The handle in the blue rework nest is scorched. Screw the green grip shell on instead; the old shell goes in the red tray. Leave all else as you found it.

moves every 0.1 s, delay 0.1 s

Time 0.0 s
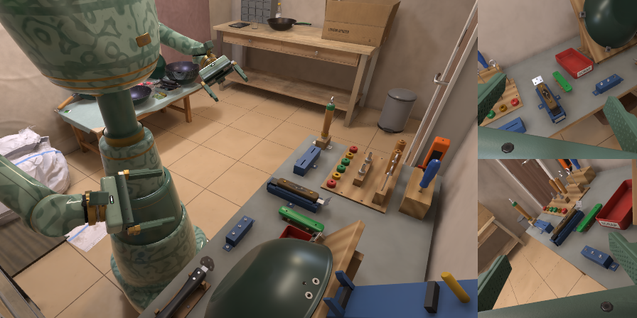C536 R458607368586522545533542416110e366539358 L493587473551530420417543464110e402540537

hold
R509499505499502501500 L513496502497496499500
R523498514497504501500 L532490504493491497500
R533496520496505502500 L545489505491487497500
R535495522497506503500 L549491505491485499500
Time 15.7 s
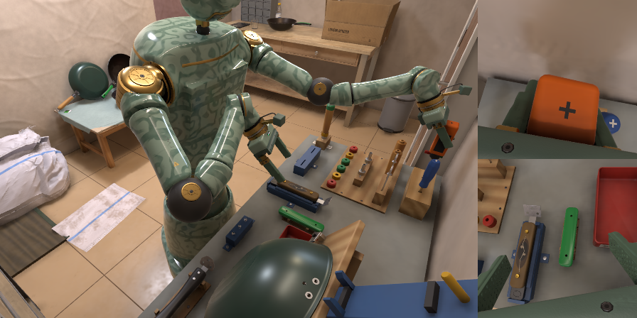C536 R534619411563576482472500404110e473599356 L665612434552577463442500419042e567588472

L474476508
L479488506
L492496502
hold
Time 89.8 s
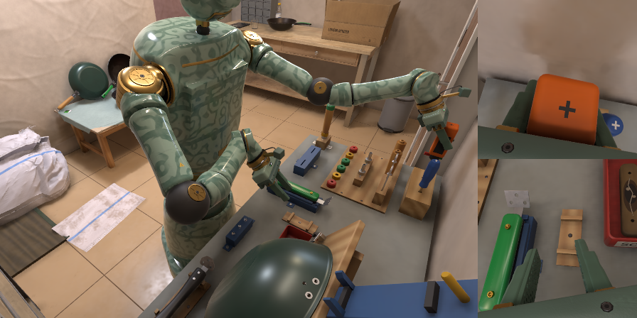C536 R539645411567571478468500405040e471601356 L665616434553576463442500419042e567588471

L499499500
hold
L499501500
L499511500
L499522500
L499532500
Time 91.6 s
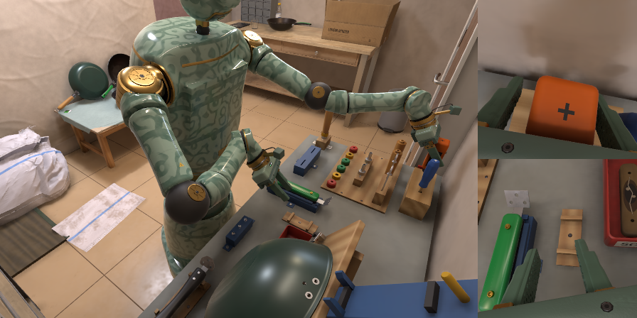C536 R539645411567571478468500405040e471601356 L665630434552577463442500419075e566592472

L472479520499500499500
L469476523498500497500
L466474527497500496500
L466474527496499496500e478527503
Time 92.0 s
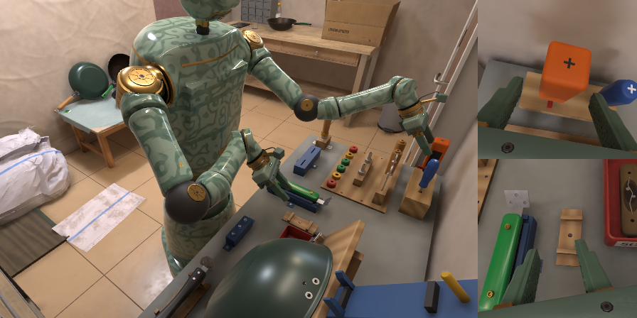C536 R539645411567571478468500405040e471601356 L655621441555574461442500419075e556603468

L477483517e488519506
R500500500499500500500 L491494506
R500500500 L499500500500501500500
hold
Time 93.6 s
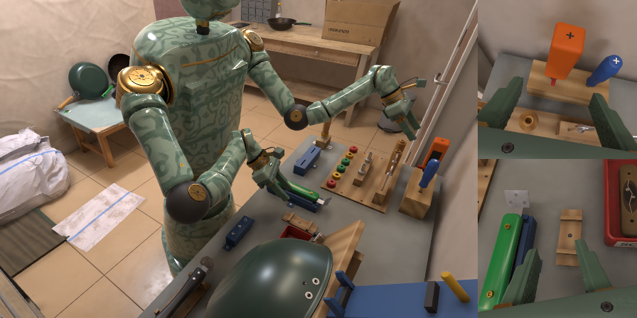C536 R539645411567571478468500405040e472601356 L645614448558570459442500419075e550611468

done
